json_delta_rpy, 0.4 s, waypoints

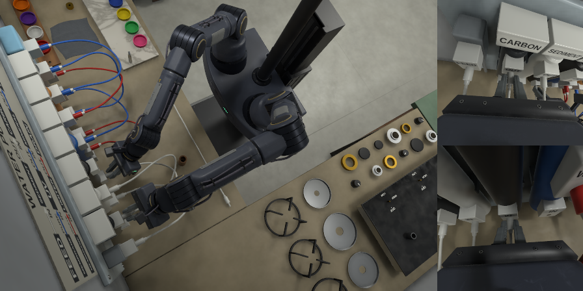R 699 118 964, 64 7 -77, 1 -100 -8, 14. L 699 290 1133, 64 -14 -76, 0 -98 18, 14. Base. Camera 660 385 2087, -29 -16 -94, -86 48 18

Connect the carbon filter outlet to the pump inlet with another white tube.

{"right": {"position": {"x": -1.6, "y": -0.9, "z": 0.1}, "rotation": {"roll": -0.2, "pitch": 0.2, "yaw": -0.2}, "grip": 0.24}, "left": {"position": {"x": -1.4, "y": -1.0, "z": 0.3}, "rotation": {"roll": -0.2, "pitch": 0.2, "yaw": -0.2}, "grip": 0.24}, "base": {"forward": -1.0, "left": -0.1, "turn_left": 0.0}}
